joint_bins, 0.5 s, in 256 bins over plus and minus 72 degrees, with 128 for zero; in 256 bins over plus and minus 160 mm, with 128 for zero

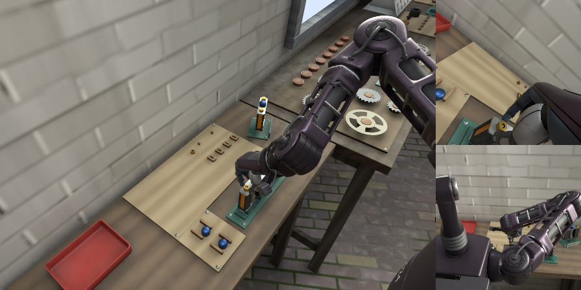R joints 108 39 -125 134 47 -75 114, 436 -110 974, 0 0 -100, 99 -15 0, 9, tips 14 24 105, 13 52 106, 6 38 59, -9 35 52, -18 34 47. Torso joints 695. Base. Camera 223 276 1536, 44 -56 -70, -79 -62 1

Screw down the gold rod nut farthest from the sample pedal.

128 128 128 128 128 128 128 0 123 136 127 133 120 126 128 128 128 128 128 128 128 128 128 128 128 128 128
